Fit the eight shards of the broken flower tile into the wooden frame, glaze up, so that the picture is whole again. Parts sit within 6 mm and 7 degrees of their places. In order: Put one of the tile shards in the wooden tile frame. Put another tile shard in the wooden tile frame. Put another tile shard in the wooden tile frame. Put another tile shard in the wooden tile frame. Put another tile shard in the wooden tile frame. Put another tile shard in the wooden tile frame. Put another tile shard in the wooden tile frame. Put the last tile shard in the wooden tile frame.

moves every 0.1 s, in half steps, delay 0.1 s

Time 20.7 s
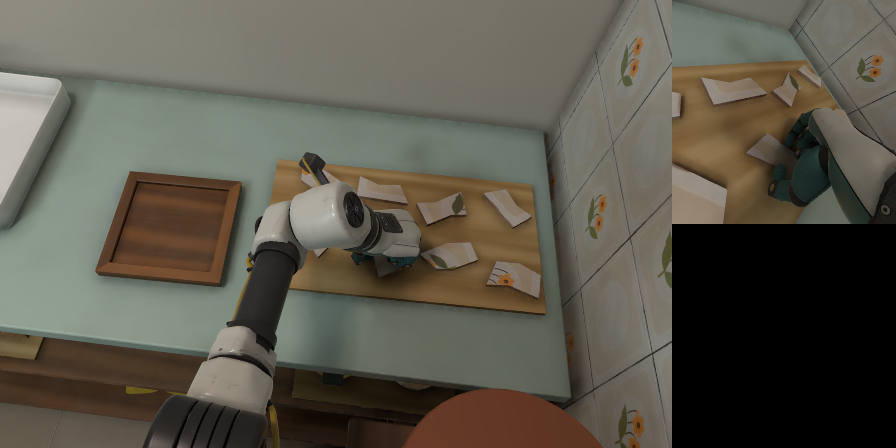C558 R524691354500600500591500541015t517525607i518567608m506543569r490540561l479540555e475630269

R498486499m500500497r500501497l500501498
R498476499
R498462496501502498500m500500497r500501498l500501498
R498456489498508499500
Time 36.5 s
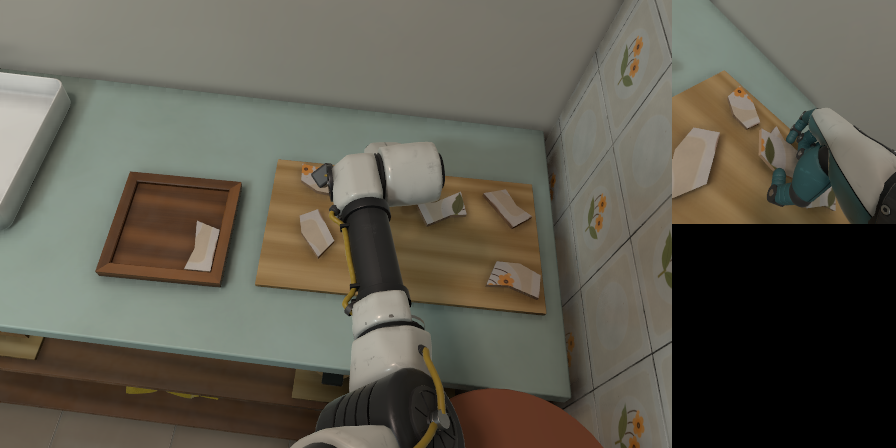C558 R518682376500600500499500600024t517520607i516573608m506545564r490543556l478542551e514621271

R366496509501568498500
R360496492501576498500
R357498477501586498500
R353498459500594500500
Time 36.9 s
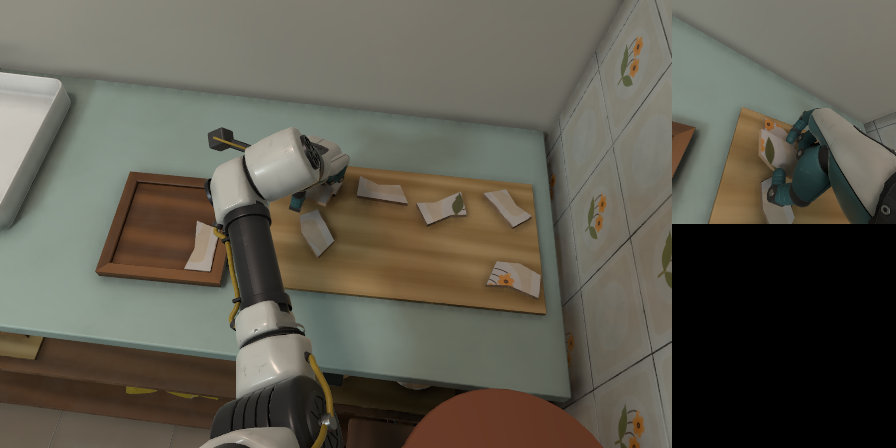C558 R495682377500600500538500592024t517520607i516573608m506545564r490543556l478542551e490634273

R351498445500602500500
R347498430498610499500
R354500425498608499500
R374504427498596499500
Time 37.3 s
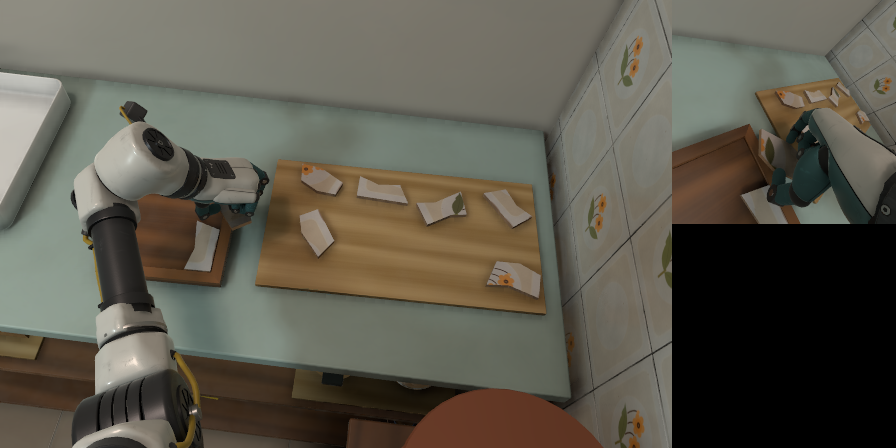C558 R466682368499600501587500548024t517520607i516573608m506545564r490543556l478542551e459637275

R406512439497574498500
R443520457496548499500
R472524474497526500500
R492520487i501492497m500500499
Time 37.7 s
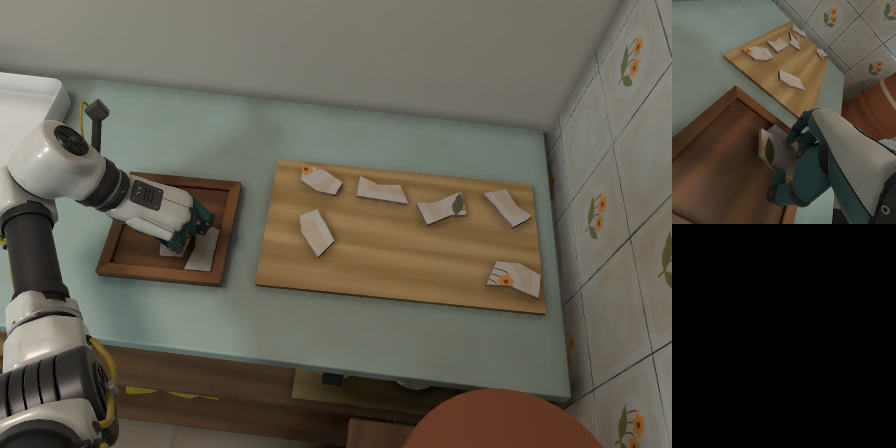C558 R446684356500600501600500496024t517520607i516573608m506545564r490543556l478542551e440631278

R496512495499504502500t499506498i501494498
R498504496t499505498i501496499
R500500497m500500501
Rr500500501l501500501
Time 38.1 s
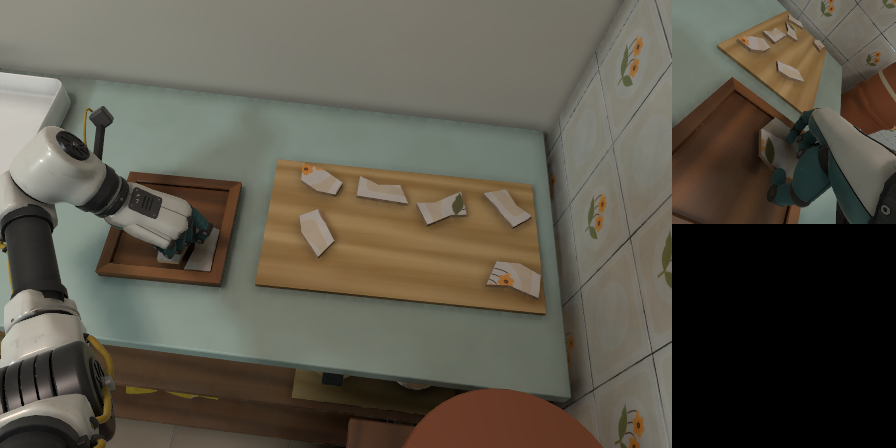C558 R445687355500600500600500493024t516520607i517573608m506545563r490543556l478542551e439630279

Rt500504499
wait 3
R501496498
R502496497501500498500
hold
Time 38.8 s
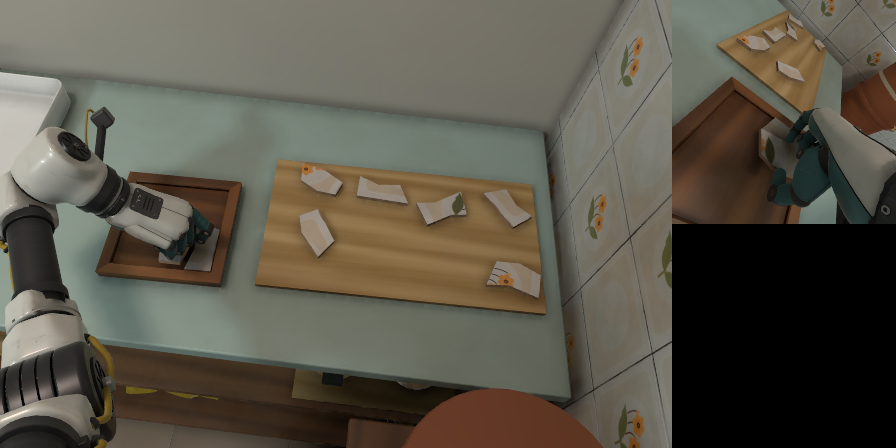C558 R445687355500600500600500493024t516520607i517573608m506545564r490543557l478542552e440630279

R500496497
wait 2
R498498499498500499500
R498500499494498498500
R498502499
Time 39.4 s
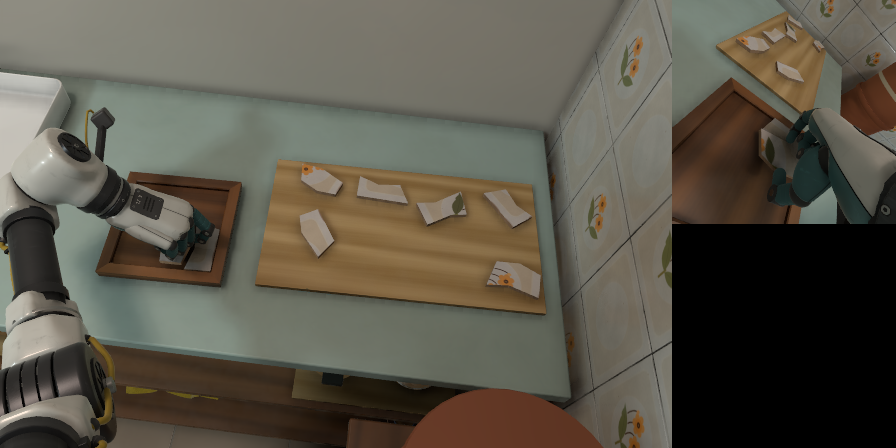C558 R446687355501600500600499493024t516520607i517573608m506545564r490543557l478542552e440630279

R498504499
R500506497
R500508497
R502506494
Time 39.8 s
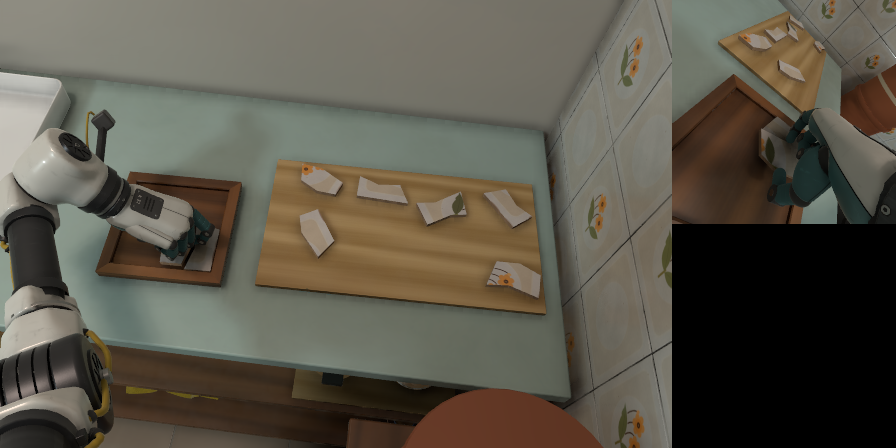C558 R445689355501600498600499494024t516520607i517573608m506545564r490543557l478542552e439629280

R506500492
R506496492
hold
hold
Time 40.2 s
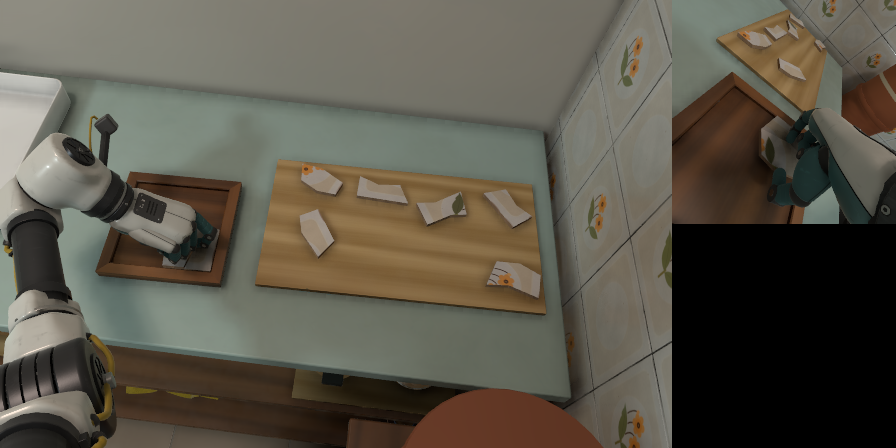C558 R446690354501600498600499494024t516520607i517573608m506545564r490543557l478542552e440630279

hold
Rt500502500i500497499
Rt500501500i500499500
Rt500498500i500502500
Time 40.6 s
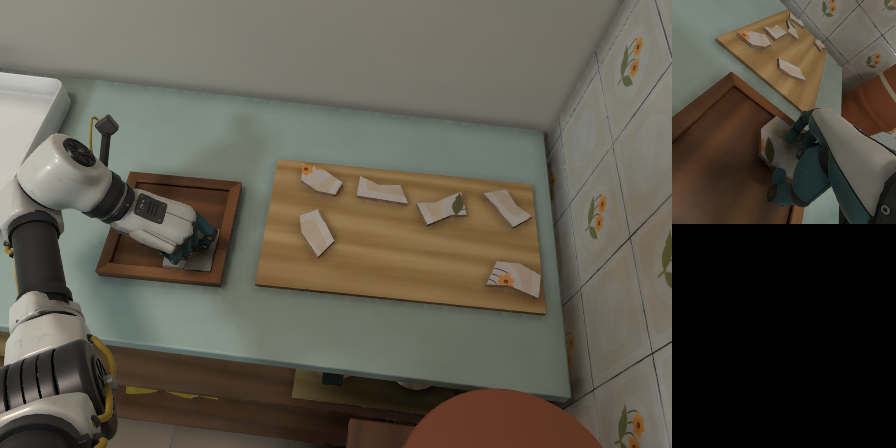C558 R446690354501600498600499494024t516520607i517573608m506545564r490543557l478542552e440630279

R500496497t499496500i500505500
Rt499496500m500500501r500500501l500500501
Rt500497500m500499505r500499502l500500503
Rt500499500i499501499m500499507r500497504l500498505
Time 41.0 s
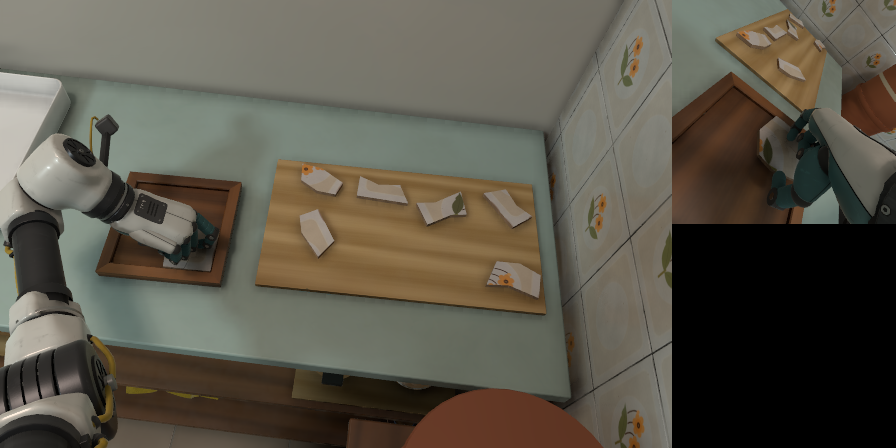C558 R446690354501600498600499494030t516516607i517578608m506545564r490543558l478542552e440630279

Rm500499507r500499503l500499503
Rm500500505l500499502
Rm500500503r500500502l500500502
R500492497m500500502
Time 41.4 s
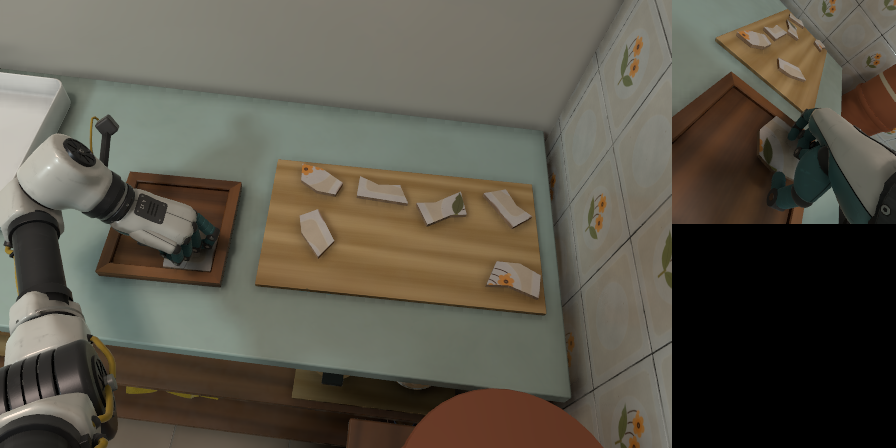C558 R446690354501600498600499494030t516516607i516578607m506543573r490541561l478540556e440630279

R500484497r500500502
R501474498r500500502l501500501
R502466501500496500500r500500502
R513462512500484500500r500500502
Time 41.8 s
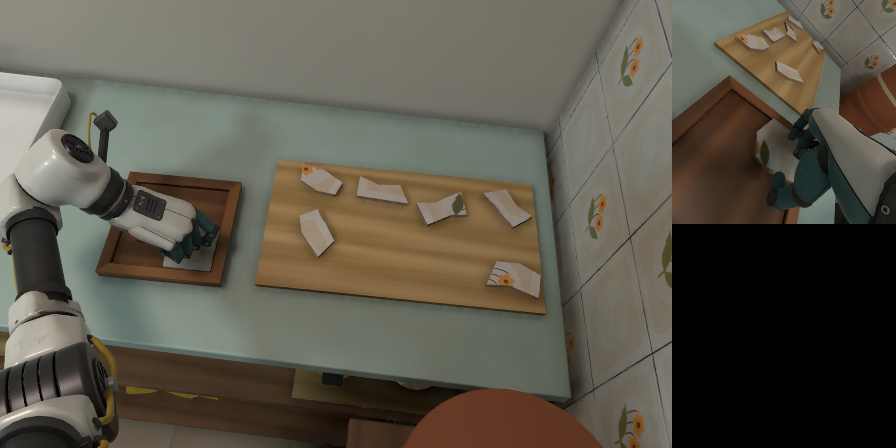C558 R447688354501600498600499494030t516516607i516578607m506543574r490541563l478540558e440630279

R531468529500466500500l500499501
R555478549500442500500r500499501
R581490566500420500500
R600494576500402500500
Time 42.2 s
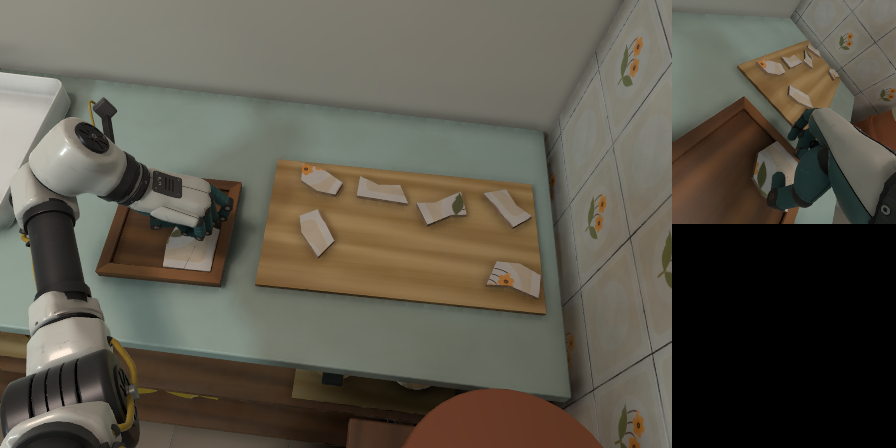C558 R452682359501600498599499515030t516516607i516578607m506543574r490541565l478539559e445632278

R610496573502396501500
R612494564502398501500
R610492550502404501500
R607494538502410501500
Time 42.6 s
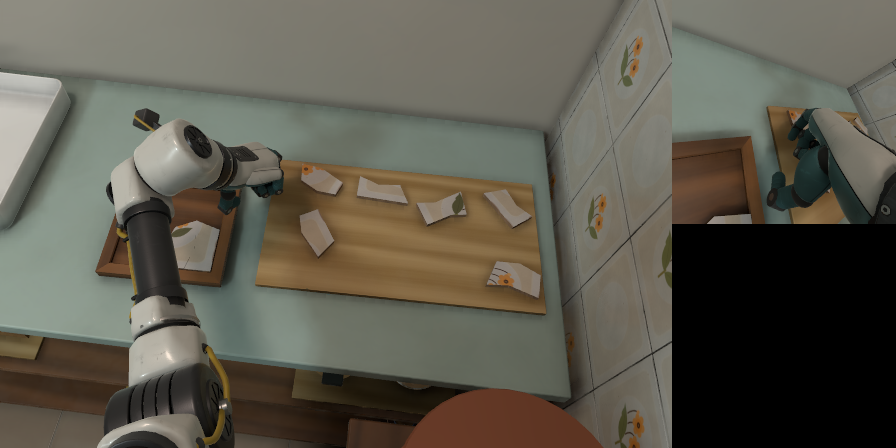C558 R473682374502600498569500573030t516516607i516578607m506543574r490540566l478539559e466636277

R603494523503418502500
R601494509503428502500
R600494493500436503500
R597494478500446503500
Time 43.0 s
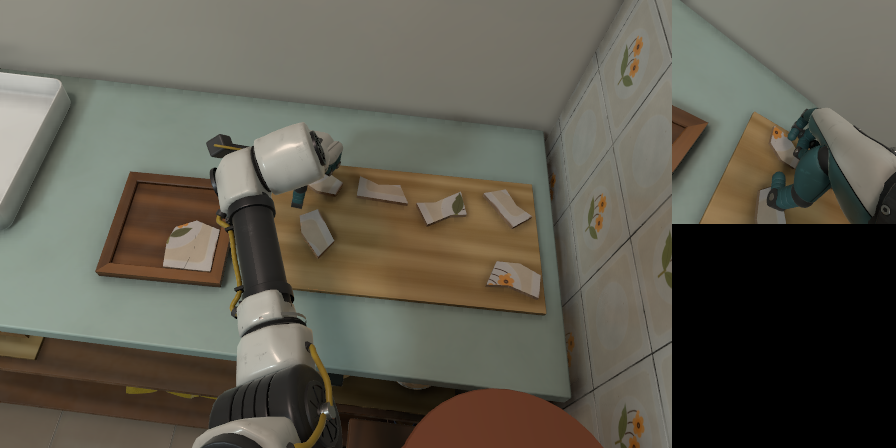C558 R495682380502600500514500599030t516516607i516578607m506543574r490540566l478539559e490632276

R593494463500454503500
R590494448500462503500
R587494435500470503500
R578494426500478503500
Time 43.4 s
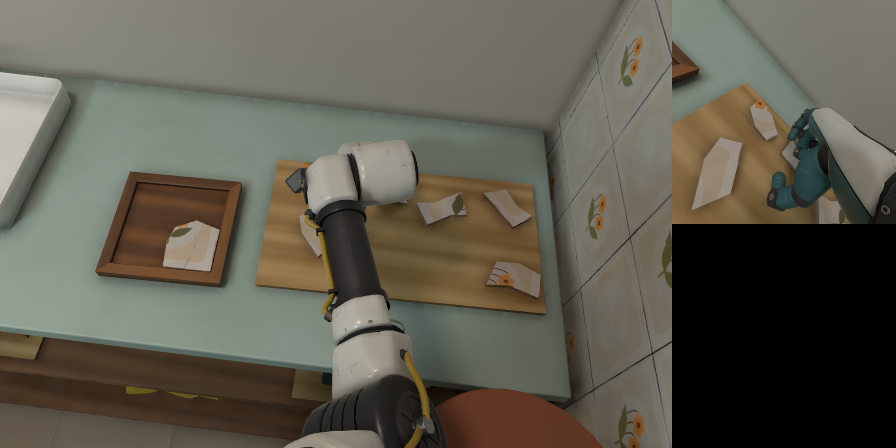C558 R514682373501600500484500599030t516516607i516578607m506543574r490540566l478539559e511624271

R567496425500486500500
R549496435500492500500
R532496451
R516496472
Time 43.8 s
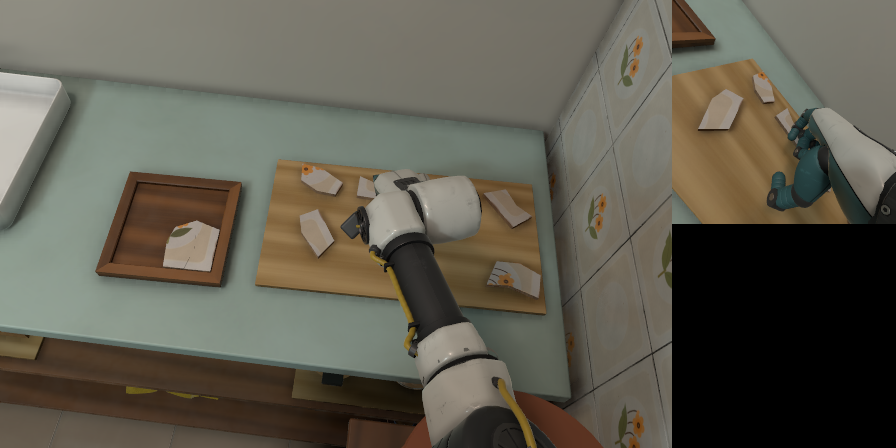C558 R526682360501600501475500597030t516516607i516578607m506543574r490540566l478539559e529610261

R505496486
hold
hold
hold
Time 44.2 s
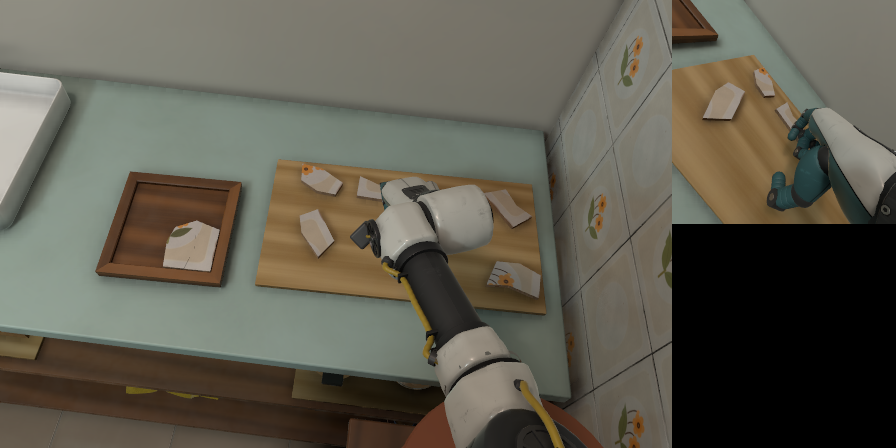C558 R528681358501600500475500597030t516516607i516578607m506543574r490540566l478539559e533605259

hold
hold
R496496499
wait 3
B502499499
B510498495
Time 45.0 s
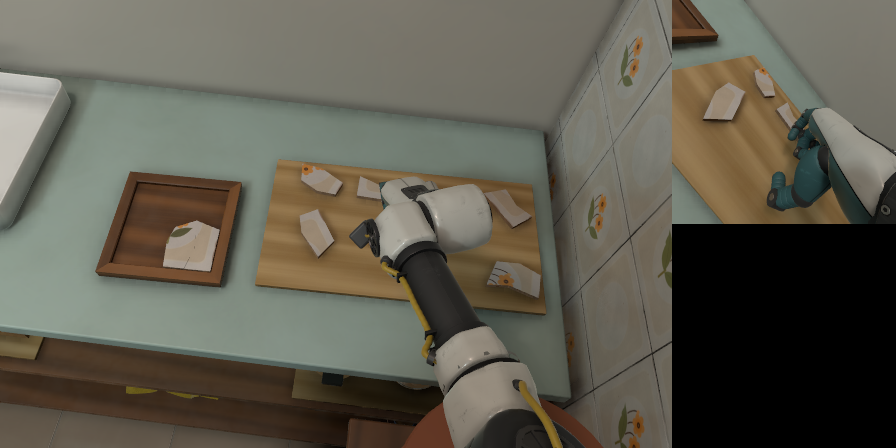C558 R528681358501600500475500597030t516516607i516578607m506543574r490540566l478539559e533605259

B521495488
B532492482
B540490478
R498502506 B543490476
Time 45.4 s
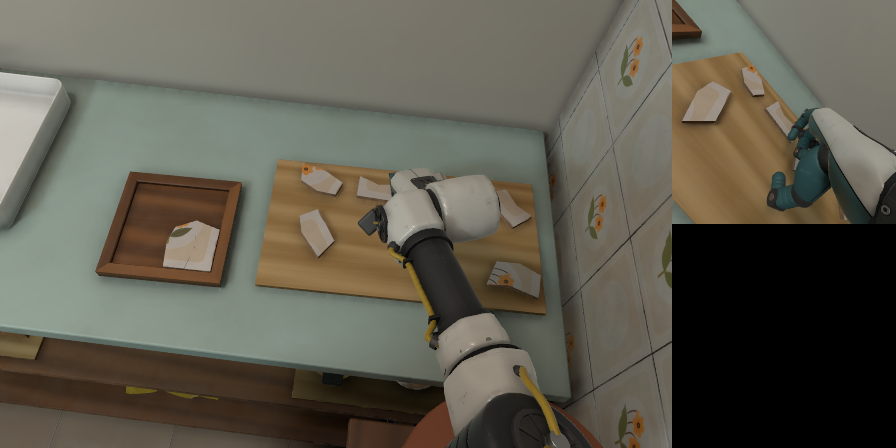C558 R531681362501600501478499598030t516516607i516578607m506543574r490540566l478539559e533606264

B542489475
B537490478
R499494492500500500500 B530493483
B518496490
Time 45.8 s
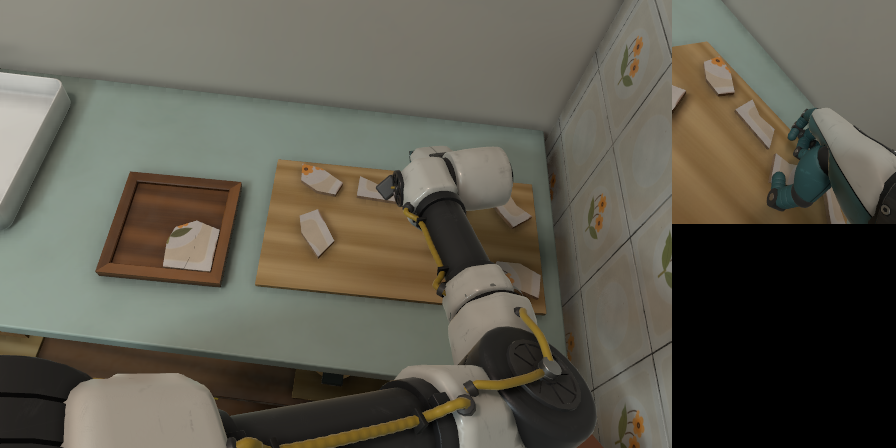C558 R539682375501600500486500599030t516516607i516578607m506543574r490540566l478539559e534605274

hold
hold
hold
hold
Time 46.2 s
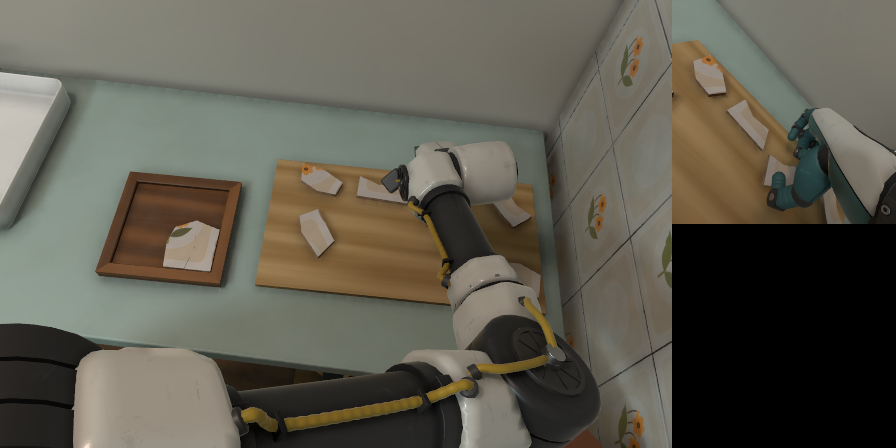C558 R540681375501600500487500599030t516516607i516578607m506543574r490540566l478539559e535605276

R498498503
hold
hold
hold
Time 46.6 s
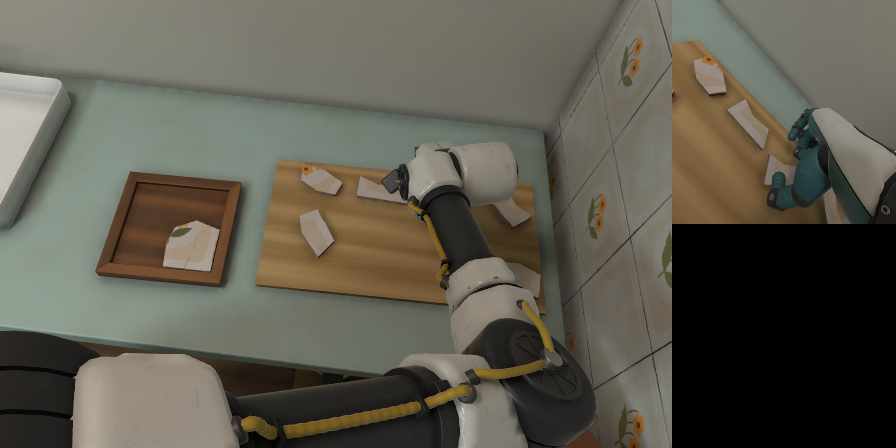C558 R540682375501600500487500599030t516516607i516578607m506543574r490540566l478539559e534606276

hold
R515498496500488500500
R535500497500478500500
R547500498500470500500
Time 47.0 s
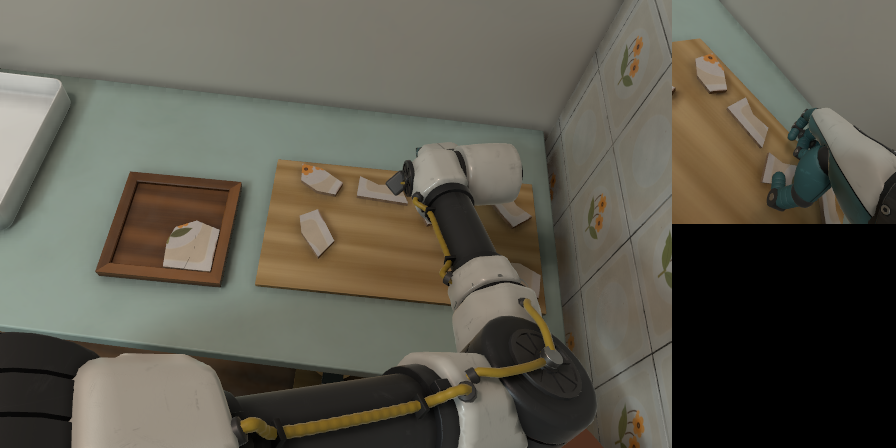C558 R543682375501600500482500598030t516516607i516578607m506543574r490540566l478539559e534605277

R542500497499470502500
R524498498502480501500
hold
R498496496500498500500
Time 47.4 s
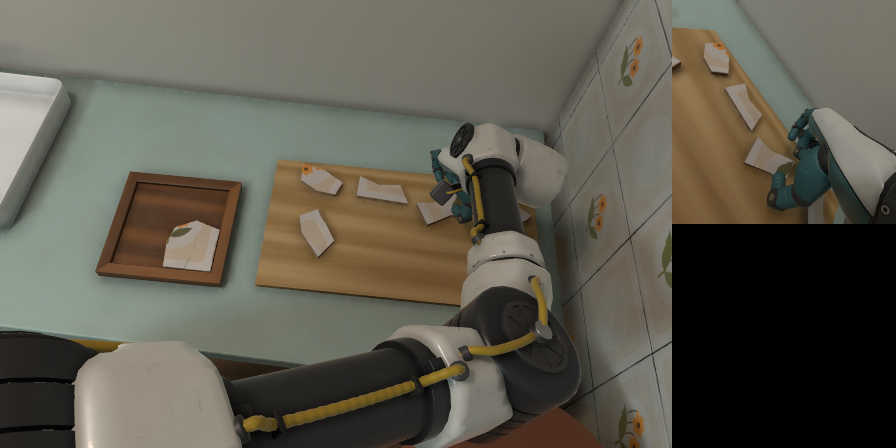C558 R550683375500600500467500595030t516516607i516578607m506543574r490540566l478539559e532605283

hold
hold
R498496499
R498500499t500502500i500499500
R498508499500500497500t500503499i500497499m500500499l501500499
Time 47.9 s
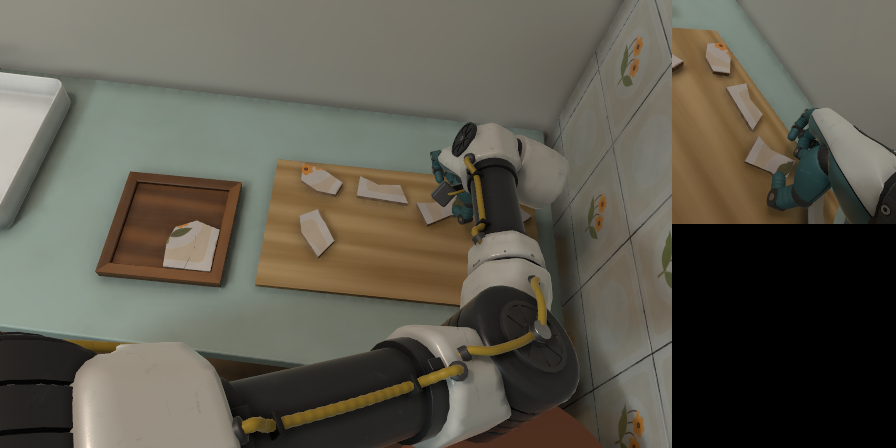C558 R550683375499600500466500594030t516516607i516578607m506543574r490540566l478539559e532605283

R498520499i501495500m500500501l501500500
R500528497i500498500m500501500
R498530499t501505499i501495499m500500498r500501498l500500499
R498526499t500501500i500499500m500500499r500501500l500500501
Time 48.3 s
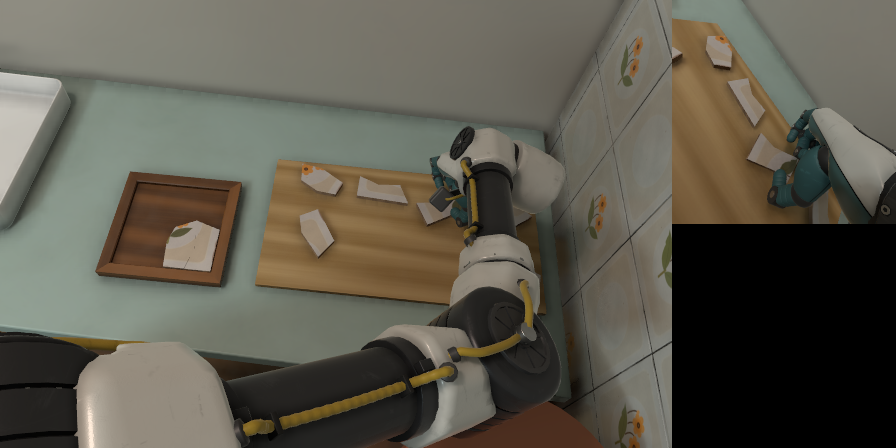C558 R550686375501600500466500594025t516519606i516575607m506543574r490540566l479539559e530609285

R497518498t501503500i501496499m500500499r500500499l500500499
R497510498t500499501i499501501m500500502r500500501l500500501
R497502498
Rr500500501
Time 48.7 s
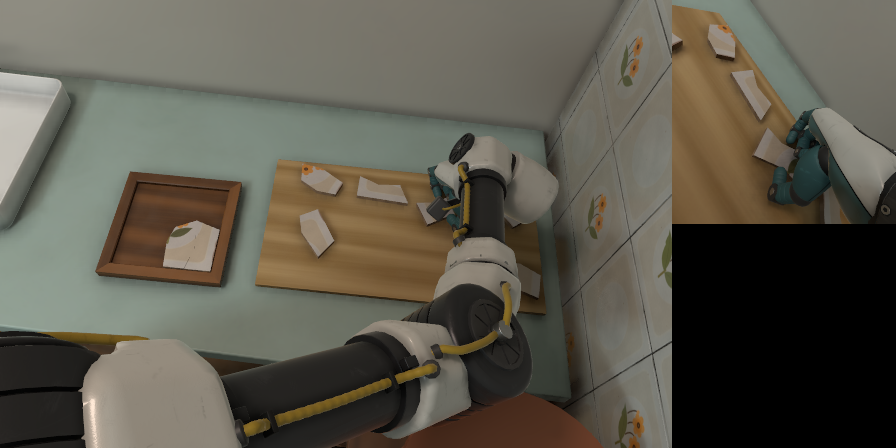C558 R550691375500600500466500594021t516522606i517571607m506544573r490540565l479539559e526612287

R497496498i500501500
hold
hold
Rt501505500i501495500
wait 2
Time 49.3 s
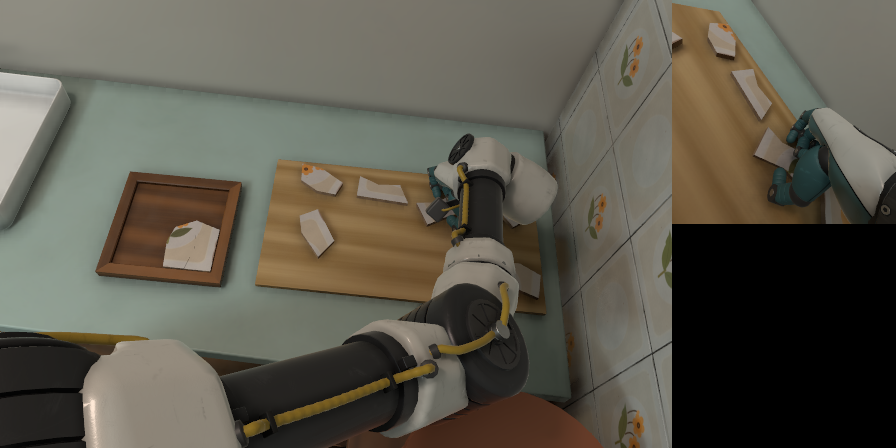C558 R550692375501600500466500594022t516521607i517573607m506544574r490540566l479539560e526612287

Rt500502500i500495501
hold
Rt500497500i500499500
Rt500502498i501497497m500500499r500500499l500500499
